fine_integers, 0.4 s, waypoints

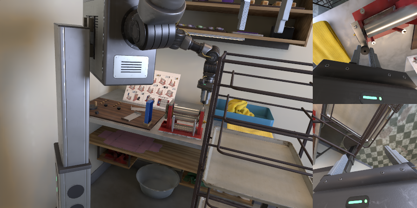R 300 -414 1450, 0 0 -100, 0 -100 0, 110. L 663 163 1028, 0 0 -100, -22 98 0, 24. Base. Camera -225 -862 1423, 46 83 -32, 89 -45 10
30022,-41445,145027,-31413,5,2,11000,66318,16349,102819,3399,-31228,-17,2384,0,0,0

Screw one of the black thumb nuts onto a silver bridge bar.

30027,-41444,145029,-31414,5,0,11000,66334,16334,102404,3407,-31236,-11,0,0,8,-1
